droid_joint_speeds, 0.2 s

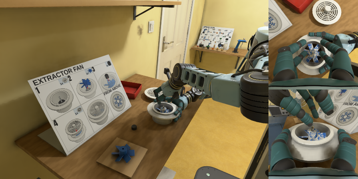R joints 8 0 -52 87 -112 18 -153, 404 224 43, 38 92 -11, 92 -39 1, 112, tips 20 -68 130, 19 71 129, -19 70 130, -19 -70 129. L joints 50 91 -65 137 -107 44 -80, 418 230 110, 46 -38 -81, -64 -77 0, 35, tips 19 26 131, 19 -26 131, -19 -25 131, -19 26 131. Torso joints 724. Base. Camera 162 936 520, 45 -77 -45, -85 -52 2

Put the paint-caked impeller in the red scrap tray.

[0.00, 0.00, 0.00, 0.00, 0.00, 0.00, 0.00, 0.00, 0.000, 0.000, 0.000, 0.000, 0.000, 0.000, 0.000, 0.000, 0.000, 0.000, 0.000, 0.000, -0.22, -0.12, -0.19, -0.12, -0.41, -0.24, 0.11, 0.69, 0.000, 0.000, 0.000, 0.000, 0.000, 0.000, 0.000, 0.000, 0.000, 0.000, 0.000, 0.000, 0.000, 0.000, 0.000, 0.00]
